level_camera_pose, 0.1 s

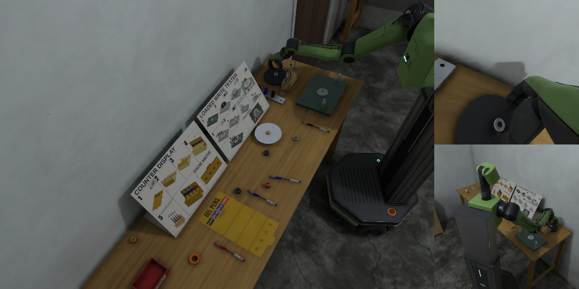R 202 1242 1430, 4 100 -5, -64 7 76, 43, tips 15 18 124, 23 76 125, 6 76 125, -10 40 66. Base. Camera 1294, -9 80 59, 99 11 0
R551811607504600495436507576043t500500500i500500500m500500500r500500500 B500500500

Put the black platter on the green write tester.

R551816607504600495435507575044
